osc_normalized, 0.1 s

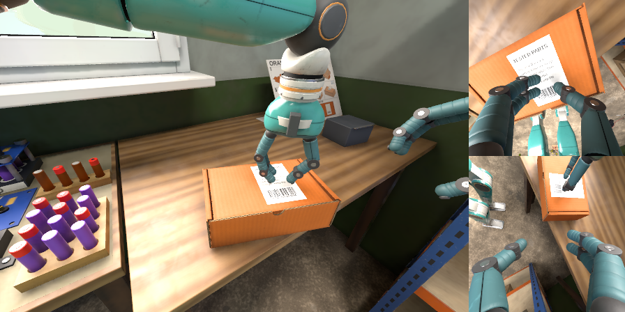R 413 -275 163, 18 50 -85, 95 13 28, 63, tips 0 -41 145, 12 40 147, -12 40 147. L 477 -92 98, 4 2 -100, -29 -96 -3, 19, tips 0 19 146, 12 -18 146, -12 -17 147. Base. Head 0 31. Camera 197 0 307, 86 0 -52, 0 -100 0

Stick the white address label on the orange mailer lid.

[0.000, 0.000, 0.000, 0.000, 0.000, 0.000, -0.02, 0.000, 0.000, 0.000, 0.000, 0.000, 0.000, 0.000, 0.000, 0.000, -0.061, -0.007, -0.003, 0.000, 0.000, 0.000, 0.69, 0.000, 0.000, 0.000, 0.000, 0.000, 0.000, 0.000, 0.000, 0.000, 0.000, 0.000, 0.000, 0.000, 0.000]
